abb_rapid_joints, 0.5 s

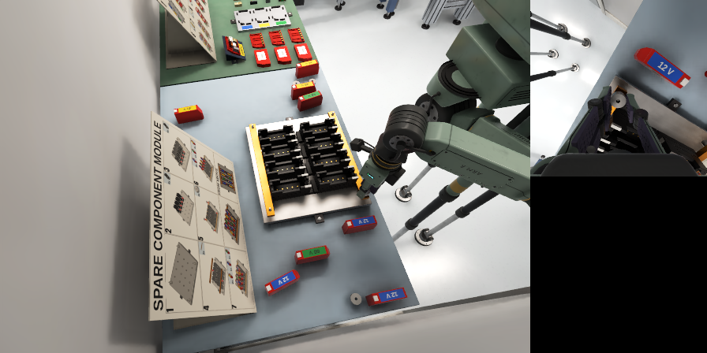R joints -102 105 64 131 62 99 23, 494 169 926, 0 0 -100, 85 53 0, 23. Torso joints 576. Base. Camera 805 451 1596, -8 -48 -87, -98 19 -2
MoveAbsJ [-102.1,104.6,64.0,131.2,61.9,98.8,23.3], vmax, fine, tool0;
g_MoveTo 22.8;
Set_torso [576.4];
Set_base [0.0,0.0,0.0];

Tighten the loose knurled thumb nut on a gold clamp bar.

MoveAbsJ [-101.5,103.4,63.7,131.0,62.2,99.8,91.4], vmax, fine, tool0;
g_MoveTo 19.8;
